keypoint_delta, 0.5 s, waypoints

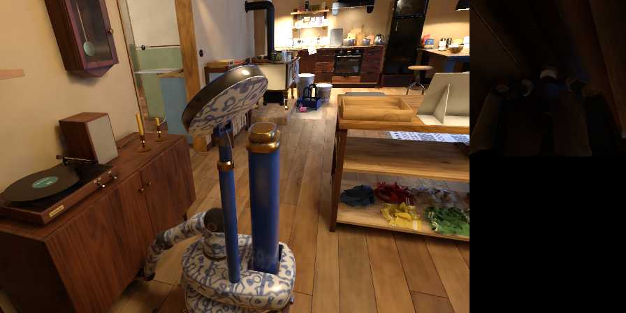R -794 1293 1190, -92 28 28, 12 -47 87, 33, tips 0 -24 146, 20 12 145, -23 12 147. Base. Camera 1332, -2 42 91, 100 6 0

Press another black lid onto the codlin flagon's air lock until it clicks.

R495500501501493514498507487t500516493i482489490m521489490 B500500500
